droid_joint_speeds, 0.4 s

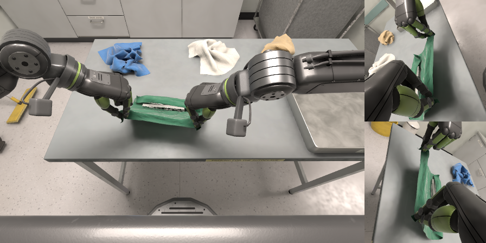R joints 96 46 -98 134 71 -51 32, 340 -43 928, 1 0 -100, 45 89 1, 0, tips 14 45 125, 25 46 124, 6 47 125, -10 43 56, -22 42 51. L joints 60 63 -54 128 95 -69 -16, 356 156 942, 0 -1 -100, -26 97 -1, 0, tips 15 -38 124, 17 -50 125, 6 -45 62, -10 -43 56, -22 -42 51. Torso joints 374. Base. Head 0 58. Camera 91 0 1328, 53 0 -85, 0 -100 0

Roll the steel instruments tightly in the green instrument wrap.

[0.17, -0.04, 0.06, -0.18, 0.11, -0.14, 0.24, 1.00, 0.000, 0.000, 0.000, 0.002, 0.003, 0.001, 0.000, 0.000, 0.000, 0.000, 0.000, 0.000, 0.000, 0.000, 0.000, 0.25, -0.23, 0.02, -0.25, -0.11, -0.18, 0.34, 1.00, 0.000, 0.000, 0.000, 0.000, 0.000, 0.000, 0.000, 0.000, 0.000, 0.000, 0.000, 0.000, 0.000, 0.000, 0.000, -0.001, 0.000, 0.000, 0.000, 0.00, 0.00]
